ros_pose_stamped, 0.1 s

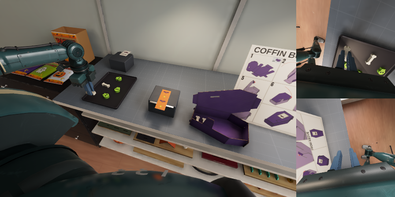R 507 -325 1013, -3 -19 -98, -97 -22 7, 24. L 355 526 886, 1 0 -100, 96 29 1, 8. Base. Head 31 45. Camera 100 43 1303, 61 37 -70, 52 -85 0
right_pose: {position: {x: 0.5073, y: -0.3251, z: 1.0131}, orientation: {x: 0.781, y: -0.617, z: 0.049, w: 0.086}}
right_gripper: {position: 0.0239}
left_pose: {position: {x: 0.3549, y: 0.5262, z: 0.8862}, orientation: {x: 0.595, y: 0.804, z: 0.002, w: 0.005}}
left_gripper: {position: 0.0079}
base: {forward: 0.0000, left: 0.0000, turn_left: 0.000}
head: {pan: 0.547, tilt: 0.778}

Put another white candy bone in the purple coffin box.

right_pose: {position: {x: 0.5066, y: -0.3255, z: 1.0132}, orientation: {x: 0.781, y: -0.617, z: 0.049, w: 0.086}}
left_pose: {position: {x: 0.3569, y: 0.5192, z: 0.9514}, orientation: {x: 0.565, y: 0.825, z: 0.003, w: 0.001}}
left_gripper: {position: 0.0052}
base: {forward: -0.0001, left: 0.0000, turn_left: 0.000}
